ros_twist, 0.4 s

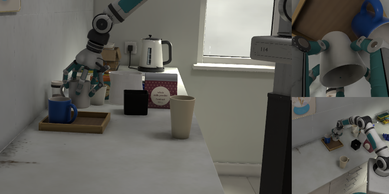R 535 -572 126, 19 -28 -94, 47 -82 33, 75, tips 0 -47 146, 42 -14 145, 27 37 146, -27 36 146, -41 -14 146. Camera 1503 757 429, -69 -70 -20, -72 69 4

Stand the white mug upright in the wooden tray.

twist: {linear: {x: 0.000, y: -0.010, z: -0.013}, angular: {x: 0.00, y: 0.00, z: -0.03}}
gripper: {position: 0.060}
thumb: {thumb_x: 0.000, thumb_y: 0.000, thumb_z: 0.000}
index: {index_x: 0.000, index_y: 0.000, index_z: 0.000}
middle: {middle_x: 0.000, middle_y: 0.000, middle_z: 0.000}
ring: {ring_x: 0.000, ring_y: 0.000, ring_z: 0.000}
little: {little_x: 0.000, little_y: 0.000, little_z: 0.000}
